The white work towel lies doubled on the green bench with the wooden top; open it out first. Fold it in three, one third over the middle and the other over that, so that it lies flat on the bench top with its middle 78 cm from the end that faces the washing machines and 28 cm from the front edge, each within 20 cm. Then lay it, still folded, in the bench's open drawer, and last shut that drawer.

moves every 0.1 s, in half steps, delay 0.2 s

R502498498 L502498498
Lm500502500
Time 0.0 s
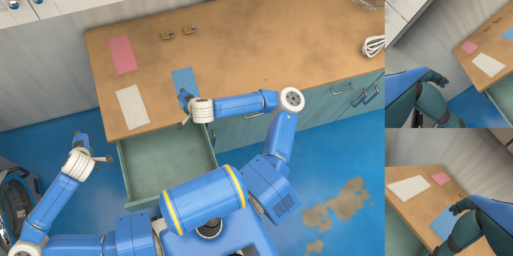C570 R495822385500600500459500591096t515488623i521606624m504606625e586795379 L413798335500600500542500409096t515512623i521394624m504394625e379788253

Li498500500m500519499
Li496500500m500544485
Li495500500m501555462
Lm502540457
Li498500500m502517469
Lm501504487
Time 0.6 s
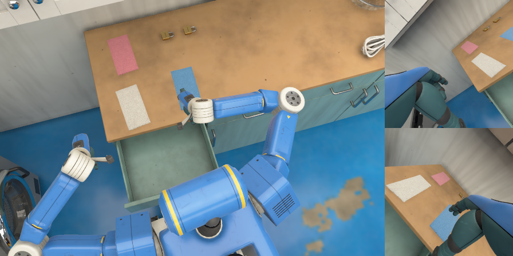C570 R495822385500600500459500591096t515488623i521606624m504606625e586795379 L413798335500600500542500409076t515512623i517395624m505448599e379788253

Lm500501493
hold
Rm500498500 Lm500500497
Ri498500500m500481499
Ri496500500m500456485
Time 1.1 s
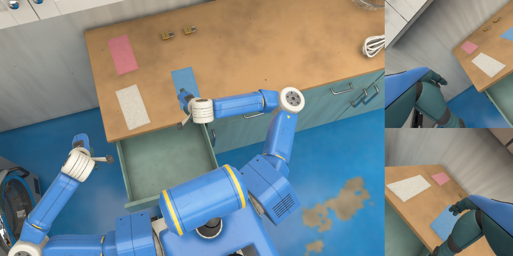C570 R495822385500600500459500591096t515488623i521606624m504606625e586795379 L413798335500600500542500409072t515512623i516394624m506456575e379788253

Ri495500500m501445462
Rm502460457
Ri498500500m502483469
Rm501496487 L502496498
Rm500498493
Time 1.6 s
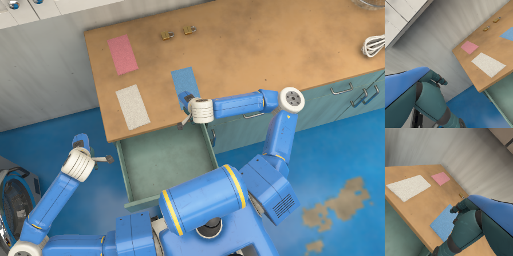C570 R495822385500600500459500591072t515488623i516604624m505545585e586795379 L413798335500600500542500409072t515512623i516394624m506456575e379788253

Rm500500495
Rm500500497 B503504498
B510513492
B520525485
B528535478
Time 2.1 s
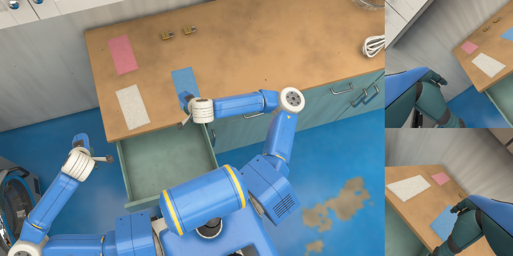C570 R495822385500600500459500591072t515488623i516605624m506544574e585795379 L413797336500600500541500409072t515512623i516394624m506456575e378788254

B534542474
B537546472
B536545473
B532540475
B526532479
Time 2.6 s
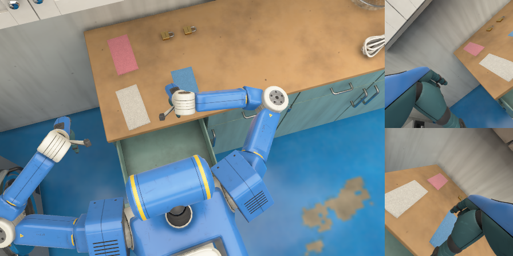C570 R480823394500600500467500594072t515488623i516605624m506544574e571795379 L393798352500600500533499406072t515512623i516394624m506456575e356788270

B517520487
hold
hold
hold
hold
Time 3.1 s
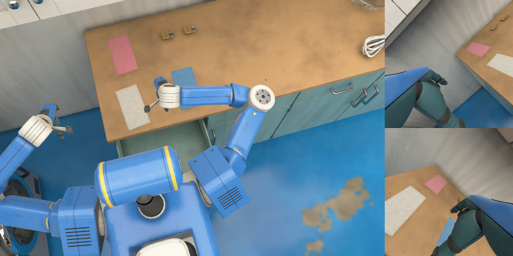C570 R472823400501600500472501596072t515488623i516605624m506544574e562795380 L383798362501600500528499404072t515512623i516394624m506456575e339788286

hold
hold
hold
hold
hold
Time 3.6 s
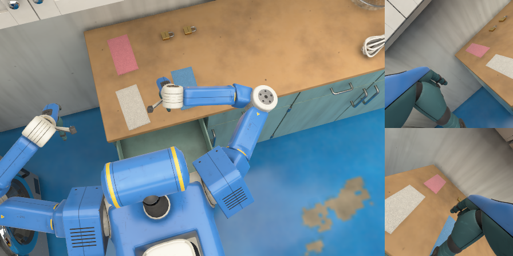C570 R473823400500600500472500596072t515488623i516605624m506544574e562795380 L385798362500600500528500404072t515512623i516394624m506456575e339788285

hold
hold
R500500498500498500500t500501500i500499500 L504500502500502500500t500499500i500501500
R494504496500490500500t500512501i500489501 L512510514500510500500t500488501i500511501
R488512492500478500500t500512501i500488501 L522524530500520500500t500488501i500512501
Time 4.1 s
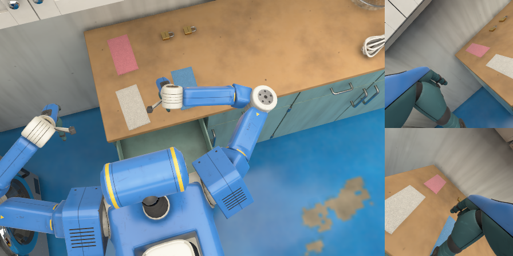C570 R473822400500600500472500596072t515488623i516605624m506544574e562795380 L385798361500600500528500404072t515512623i516395624m506456575e339788285

R482522492500464500500t500514501i500485501 L537540549500532500500t500486501i500515501
R476530490500452500500t500513500i500486500 L547552565500542500500t500487500i500514500
R472532488500446502500t500513500i500487500 L553560575500548500500t500487500i500513500
R468534486500444502500t500512500i500488500 L555564577500550500500t500488500i500512500
R468534486500444502500t500510500i500495500 L555564577502550500500t500490500i500505500
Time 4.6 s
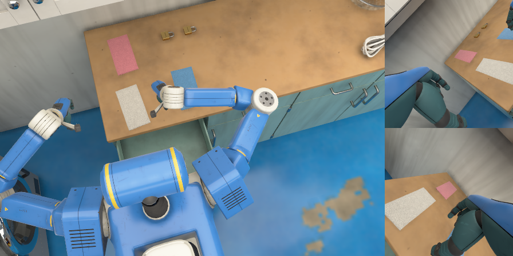C570 R469827398501600500448501585042t515507624i516584625m506544574e563797379 L392806372500600499506499400042t515493624i516416625m506456575e341794292

R468534486500442502500t500503500i500496500 L555564577502550500500t500497500i500504500
R468534486500442502500t500502500 L555562577502550500500t500498500
R470534486500444500500t500499500i500499500 L555562577502550500500t500501500i500501500
R470534486500444500500t500503500i500496500m500500498 L555564577502550500500t500497500i500504500m500500498
R468534486500444502500t500502500i499499500m500500499 L553564577502550500500t500498500i500501500m500500499
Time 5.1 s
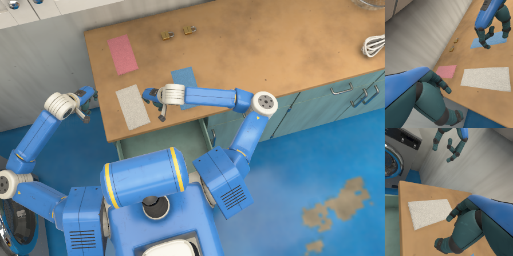C570 R461836395500600500415500552028t515517624i516576625m506544574e564802378 L405822391500600499465499406028t515483624i516424625m506456575e348806308

R468534486500442502500t500504500i500497500 L553562577500550500500t500496500i500503500
R468534486500444502500t500501500i500501500m500500501 L553562577500550500500t500499500i500499500m500500501
R468534486502442500500i500501500 L555562577502552500500
R468534486502444500500 L553562575502550500500
R470532486502444500500 L551560573502548500500
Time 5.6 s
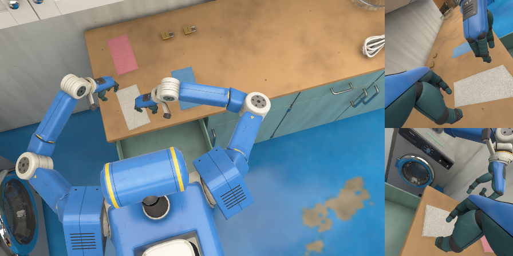C570 R453845392500600499400500508024t515520625i516574625m506544574e559807379 L417838410500600498430498429024t515481625i516426625m506456574e360813325

R472530486500448500500 L549556569502546500500
R478524490500458500500 L541546557502538500500
R482516492500470502500 L531532542502528502500
R492508494500484500500 L514516520502514502500
hold
